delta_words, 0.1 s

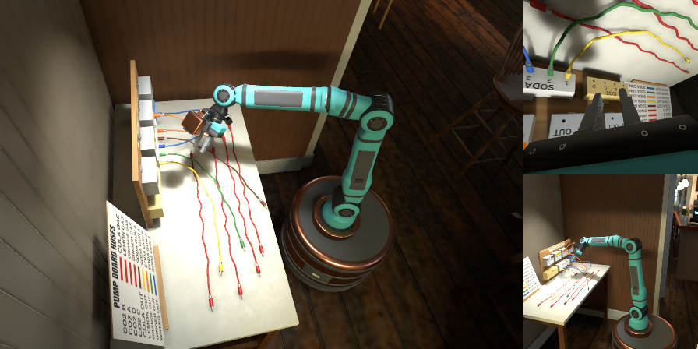R -116 1019 846, -40 76 -51, 80 1 -60, 27. Camera 1229, 10 81 58, 99 -12 0

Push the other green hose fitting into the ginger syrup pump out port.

R right 37 down 24 near 57 tipaway 1 ccw 12 tipright 2
